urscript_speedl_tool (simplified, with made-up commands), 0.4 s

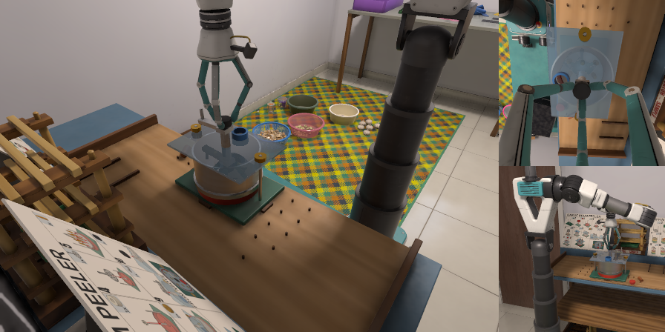R -65 348 639, 1 100 0, -92 0 -40, 29, tips 0 -22 198, 17 12 198, -17 11 198. Base. Camera 567, -1 60 80, 100 2 0

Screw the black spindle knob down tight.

speedl(in_tool([0.002, 0.000, 0.000, 0.00, 0.00, -0.12]), a=5)
rq_move(206)
set_thumb([0.000, -0.060, 0.019])
set_index([0.077, 0.042, 0.033])
set_middle([-0.066, 0.057, 0.031])
set_base([0.000, 0.000, 0.000])
